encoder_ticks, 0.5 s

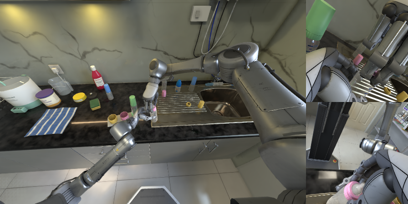R joints 94 33 -105 71 -34 77 71, 552 -11 1010, -3 -7 -100, -85 53 -1, 34, tips 14 24 134, 27 75 135, 7 74 135, -11 47 60. L joints 8 22 -42 121 2 -37 99, 550 -15 955, 19 -93 -31, -98 -20 1, 33, tips 15 -26 134, 25 -75 135, 7 -77 135, -11 -75 131. Torso joints 765. Camera 138 -2 1467, 71 -2 -70, -3 -100 0
3118,2425,850,2859,1659,2927,2858,34,14,24,134,27,75,135,7,74,135,-11,47,60,2142,2298,1576,3421,2075,1629,3176,33,15,-26,134,25,-75,135,7,-77,135,-11,-75,131,765

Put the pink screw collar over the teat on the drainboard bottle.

3122,2398,850,2832,1633,2986,2771,55,13,14,134,26,86,135,7,85,135,-11,46,66,2143,2299,1576,3422,2076,1629,3177,18,15,-66,117,23,-50,127,7,-66,131,-11,-69,130,765
